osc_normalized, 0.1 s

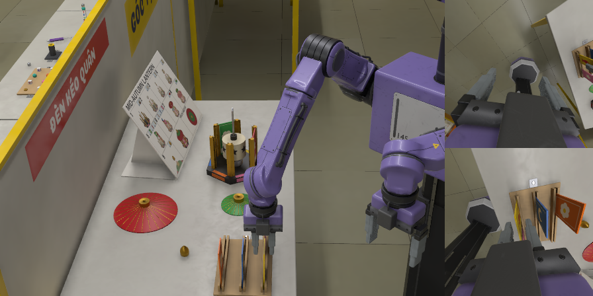R 541 -175 119, 0 0 -100, 67 -74 0, 29. L 528 181 327, 0 0 -100, 0 -100 0, 94. Base. Camera 1454 718 1239, -56 -63 -54, -73 69 -5

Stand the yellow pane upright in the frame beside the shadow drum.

[0.000, 0.000, -0.002, 0.000, 0.000, 0.000, 1.00, 0.000, 0.000, 0.000, 0.000, 0.000, 0.000, -1.00, 0.000, 0.000, 0.000]
